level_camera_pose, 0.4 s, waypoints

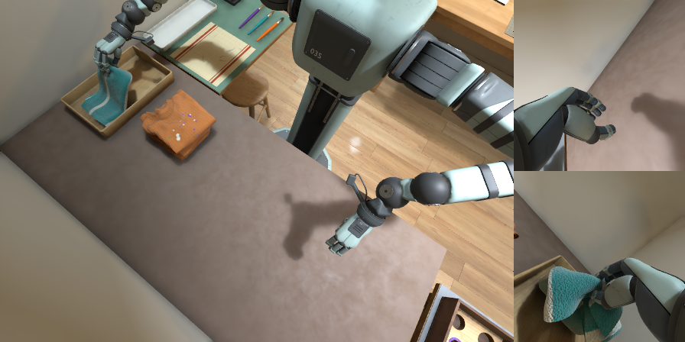R -458 704 642, -29 86 -42, -52 -51 -69, 7, tips 9 32 103, 19 51 105, 4 53 106, -11 51 103. L 257 681 83, -6 100 -7, 65 9 76, 27, tips 13 -20 104, 18 -59 105, 4 -60 105, -11 -60 103. Base. Camera 1616, 6 93 37, 100 -7 0
R386676410471586458448449431007t500500500i500500500m500500500r500500500 L564670271494600493565509576027t500500500i500500500m500500500r500500500 B500500500

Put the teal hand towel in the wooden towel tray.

R394689424498600496440495420000t507525488i498484493m500491496r501494498 L564670271494600493565509576028i500499500
